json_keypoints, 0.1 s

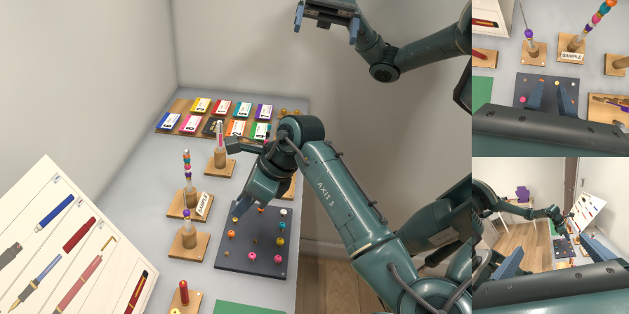R 420 -114 332, -3 96 -27, 99 7 15, 110. L 520 202 84, 45 -2 -89, -4 -100 0, 28. Camera 400 700 593, 20 -77 -61, -96 -26 1
{"right": {"points": [424.0, -229.9, 364.1, 356.2, -119.1, 322.3, 484.4, -109.7, 341.2]}, "left": {"points": [466.1, 203.9, 191.2, 519.4, 178.1, 84.1, 521.1, 226.0, 84.2]}}

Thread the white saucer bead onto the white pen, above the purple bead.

{"right": {"points": [424.0, -229.8, 364.3, 356.2, -119.0, 322.5, 484.4, -109.6, 341.4]}, "left": {"points": [430.0, 171.1, 180.2, 479.9, 142.8, 72.1, 484.5, 190.4, 72.4]}}
